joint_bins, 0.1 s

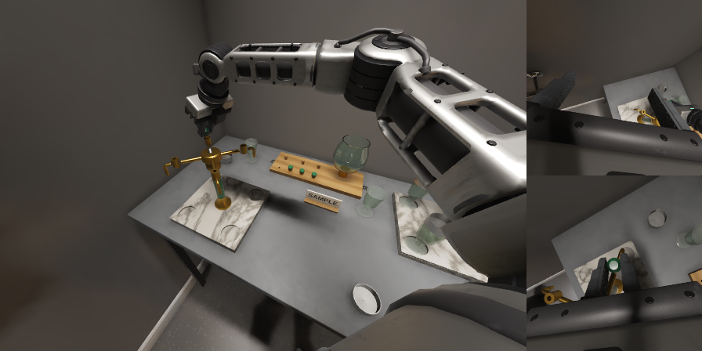R joints 102 17 -101 68 95 -59 23, 618 -31 256, 41 27 -87, 49 -87 -4, 19. L joints 150 42 -107 97 94 -92 65, 467 234 548, 68 21 -71, 29 -96 0, 110. Torso joints 482. Base. Head -20 43. Camera 113 -29 511, 69 -25 -68, -35 -94 0

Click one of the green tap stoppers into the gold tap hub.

129 129 128 130 127 127 130 0 128 128 128 128 128 128 128 255 128 128 128 128 128 128
